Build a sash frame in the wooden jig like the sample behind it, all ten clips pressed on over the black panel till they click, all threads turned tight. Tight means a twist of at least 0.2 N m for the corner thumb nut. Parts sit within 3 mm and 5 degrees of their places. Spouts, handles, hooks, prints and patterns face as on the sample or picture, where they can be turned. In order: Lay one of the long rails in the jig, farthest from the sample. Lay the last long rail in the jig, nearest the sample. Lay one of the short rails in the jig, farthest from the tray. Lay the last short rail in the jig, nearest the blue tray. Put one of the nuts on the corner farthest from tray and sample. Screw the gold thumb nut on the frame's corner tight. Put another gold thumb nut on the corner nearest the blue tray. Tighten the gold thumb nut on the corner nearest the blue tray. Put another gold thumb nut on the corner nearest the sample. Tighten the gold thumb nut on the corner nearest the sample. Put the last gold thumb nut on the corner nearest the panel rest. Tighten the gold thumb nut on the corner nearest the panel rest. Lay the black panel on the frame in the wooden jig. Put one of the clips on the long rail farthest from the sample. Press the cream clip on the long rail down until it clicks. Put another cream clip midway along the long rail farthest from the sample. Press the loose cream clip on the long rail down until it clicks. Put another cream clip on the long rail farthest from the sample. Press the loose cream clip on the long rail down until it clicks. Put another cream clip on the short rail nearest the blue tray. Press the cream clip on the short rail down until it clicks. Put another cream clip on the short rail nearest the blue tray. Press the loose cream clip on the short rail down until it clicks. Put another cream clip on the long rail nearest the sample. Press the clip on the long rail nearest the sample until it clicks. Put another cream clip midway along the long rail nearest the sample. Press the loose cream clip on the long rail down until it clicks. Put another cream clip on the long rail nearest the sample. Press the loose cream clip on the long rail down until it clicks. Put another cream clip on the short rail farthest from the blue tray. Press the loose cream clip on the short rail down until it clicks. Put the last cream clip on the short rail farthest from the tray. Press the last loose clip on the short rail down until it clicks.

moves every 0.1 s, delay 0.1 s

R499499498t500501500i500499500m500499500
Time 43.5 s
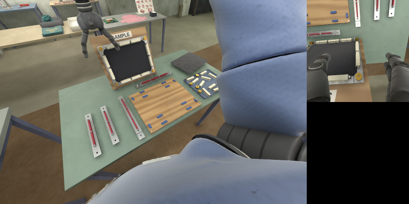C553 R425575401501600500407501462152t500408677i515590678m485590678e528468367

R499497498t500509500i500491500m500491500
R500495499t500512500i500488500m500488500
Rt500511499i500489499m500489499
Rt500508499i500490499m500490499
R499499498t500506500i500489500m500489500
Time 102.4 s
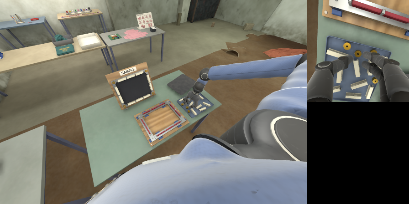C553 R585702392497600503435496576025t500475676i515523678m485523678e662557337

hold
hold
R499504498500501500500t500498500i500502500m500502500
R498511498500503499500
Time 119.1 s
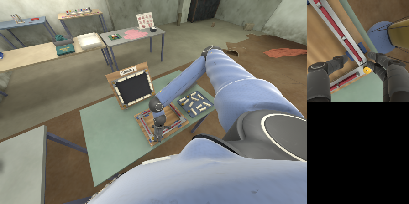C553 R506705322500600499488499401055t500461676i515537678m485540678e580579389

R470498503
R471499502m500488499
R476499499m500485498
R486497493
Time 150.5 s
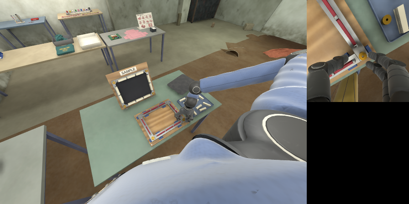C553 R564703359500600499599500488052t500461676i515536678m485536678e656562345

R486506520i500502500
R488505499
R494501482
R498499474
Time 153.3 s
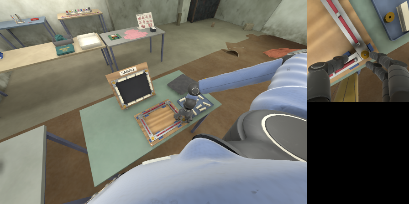C553 R563704354500600500599500488052t500461676i515538678m485534678e656563344

R494499534i500500501m500503500e490496512
R487506520i500501500e486501516
R488505499i500501500
R493501482
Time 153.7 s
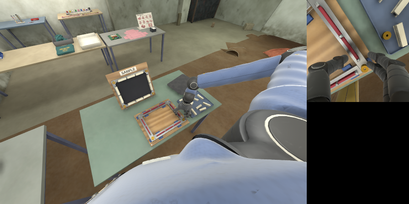C553 R560705366500600499599500488053t500461676i515537678m485537678e651563350

R497498475
R498499468m500497500
R497499469m500487499
R499499475m500485499
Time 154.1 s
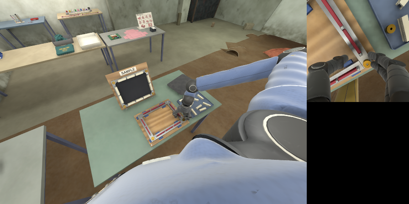C553 R559705357501600500599499489058t500461676i515538678m485546679e652564348

R506498484m500489499
R512496498i500491499m500498500
R510493520i500491499m500502500
R504492537i500497500e501493500
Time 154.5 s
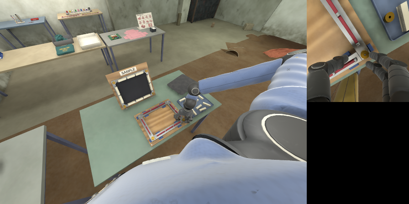C553 R563704354500600500599500488053t500461676i515538678m485534678e656563344

R494499535i500500501e490496512
R486506520
R488506499i500501500m500501500
R493501482
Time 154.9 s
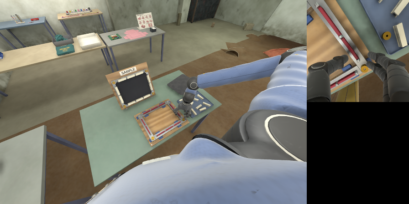C553 R560705366500600499599500488053t500461676i515537678m485537678e651563350

R498498474
R498499469m500497500
R496499470m500487499
R498498475m500486499
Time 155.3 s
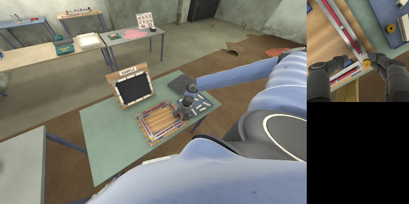C553 R559705357501600500599500489058t500461676i515538678m485546679e652564348

R506497484m500489499
R512496498i500490499m500498500
R511493520i500491499m500502500
R505492537i500496500e503492499
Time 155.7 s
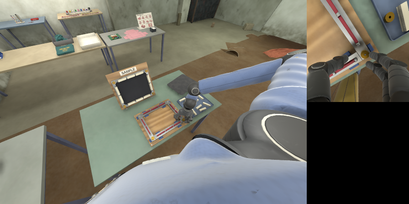C553 R563704354500600500599500488053t500461676i515538678m485535678e656563344

R496499534i500500501e492496510
R491506520i500501500
R492506498i500501500
R495501482
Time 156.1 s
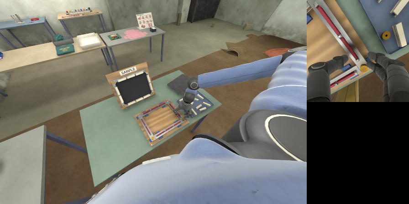C553 R562705366500600499599500488053t500461676i515537678m485537678e653562348

R497498474i500501500
R497498472
R497499472m500492499
R499499476m500491499
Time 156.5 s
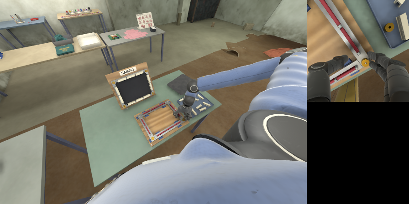C553 R561705357500600500599500488056t500461676i515538678m485542678e653564347

R505498486m500496500
R509496500i500495499m500500501
R507493521i500495499m500501500
R502492537i500498500m500501500e499491503
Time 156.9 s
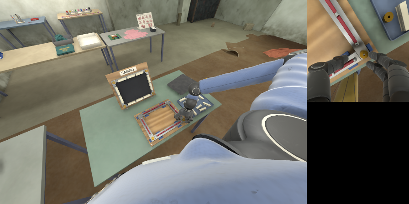C553 R563704354500600500599500488054t500461676i515538678m485537678e657563344

R496499534
R491506520
R493506498
R495501482
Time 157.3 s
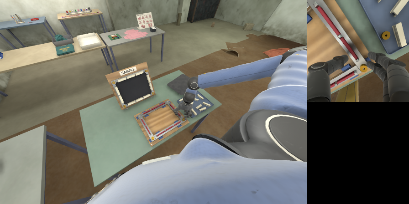C553 R562705366500600499599500488053t500461676i515537678m485537678e653562348

R497498475
R497498472
R497499470m500492499
R499499476m500491499
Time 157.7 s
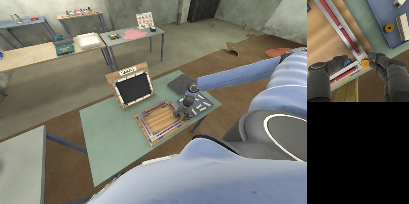C553 R561705357500600500599500488056t500461676i515537678m485542679e653563347

R504498487i500499500m500496500
R508496499i500495499m500499500
R507493521i500495499m500501500
R503492537i500498500
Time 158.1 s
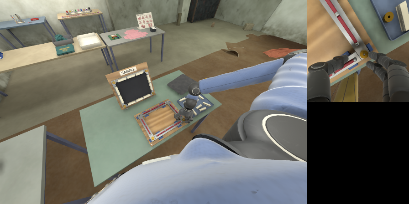C553 R563704354500600500599500488053t500461676i515538678m485536678e656563344

R496499535m500501500e492496510
R492506519i500501500
R492506498i500501500
R495501482
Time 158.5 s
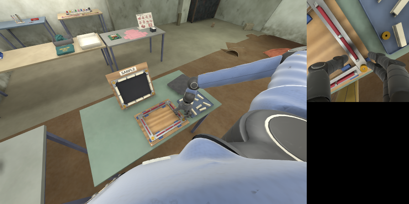C553 R562705366500600499599500488053t500461676i515537678m485537678e653562348

R497498475
R497499472
R497500471m500492499
R500499477t500504500i500496500m500499499
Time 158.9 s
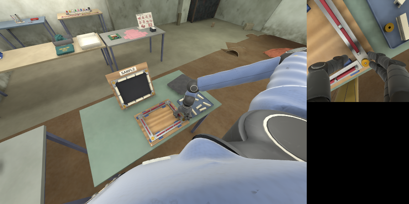C553 R561705357500600500599500488056t500461676i515538678m485542678e653564347

R506495489t500512500i500499500m500504500
R511493500t500512500i500499500
R509494504t500504500i500499500m500499500
R505496502t500501499i500495499m500493499
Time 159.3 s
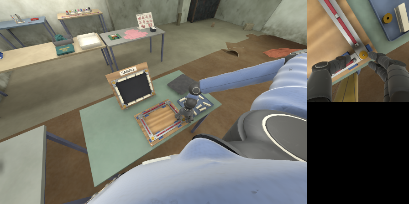C553 R564703354500600500599500488047t500472676i515539678m485543678e657562343

R502496501500499499500t500503500i500496500m500497500
R502496501500498498500i500489500m500491500
R502496501500498498500t500504500i500488500m500489500
R502496501500498499500t500502500i500489500m500489500
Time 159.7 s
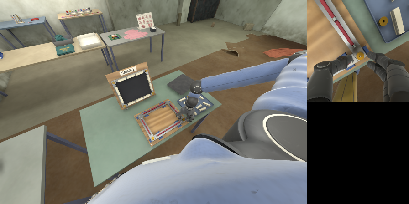C553 R565702355502600500599498490037t500475676i515532678m485535678e657562343

R502496500500498499500i500495500m500489500
R502497499i500497500m500496500
R500498499500500499500m500496500
Rt500504499i500497499m500499499
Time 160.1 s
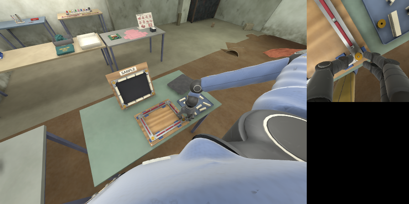C553 R566702355503600500600497492026t500476676i515524678m485525678e657562343

Rt500500501i500499500m500498500
Rt500503499i500497499
R500499499t500498501i500500501m500499501
R500503499
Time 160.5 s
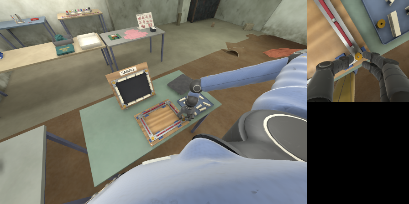C553 R566702355503600500600497492022t500478676i515521678m485523678e657562343

R500507499500499500500
R500509499t500499500e497501502
R499508499
R499504498
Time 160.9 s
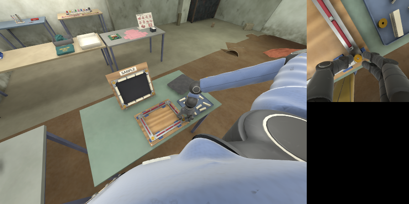C553 R566706356503600499600497492024t500476677i515522679m485523678e656563345

hold
R500500498
Rt500504500i500495500m500496500
Ri500494499m500495500
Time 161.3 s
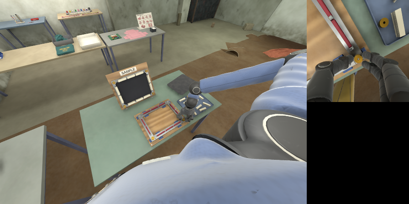C553 R567706356503600500600497492022t500477676i515521679m485522678e656563345

Rt500505500i500494499m500495500
Rt500499500i500494500m500495500
Rt500499500i500499500m500495500
Rt500501500m500499500
Rt500517494i500489495m500490495
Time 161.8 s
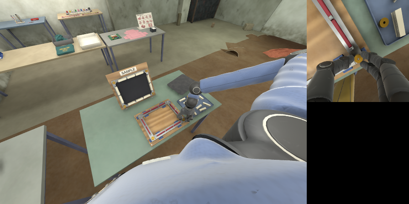C553 R567706356503600499600497492016t500478677i515517678m485516679e656563344

Rt500531486i500477490m500479490
R499499499500502499500t500539478i500470485m500471485
R500499499500508499500i500470485m500472486
R500499498500514500500i500470485m500472486
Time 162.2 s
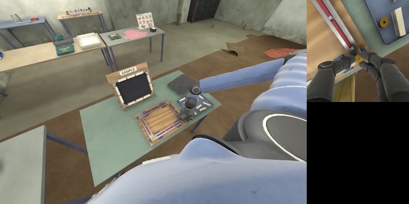C553 R566706355503600499599497487010t500482675i515515678m485514677e656563345

R500498498500518500500
R500498498500519500500
R499498497500520500500
R499498497500518500500
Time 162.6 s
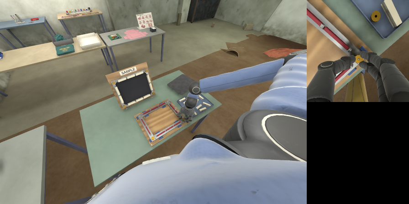C553 R566706355503600499592497462010t500482675i515515678m485514677e656564344

R499498497500512499500
hold
hold
hold
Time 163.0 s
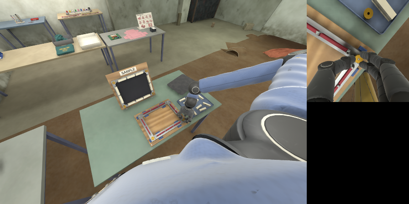C553 R566706355504600498588496453010t500482675i515515677m485514677e655564345

R499498496500508501500
R498498496500516501500e501497498
R498498495500519500500e501497500
R497498495500519500500
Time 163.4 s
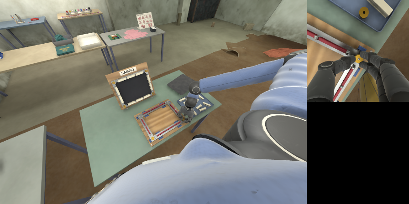C553 R566706355503600498579497439010t500482675i515515677m485514677e655563345

R496498495500519500500
R495498494500518500500
R495498494499512501500
R495498494499506501500
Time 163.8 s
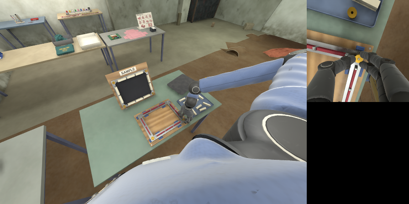C553 R566706355502600498564497424010t500483675i515515678m485514677e655563344

hold
hold
R498499496500501500500t500528486i500477490m500478490
R500498498500499500500t500510496i500492497m500492497
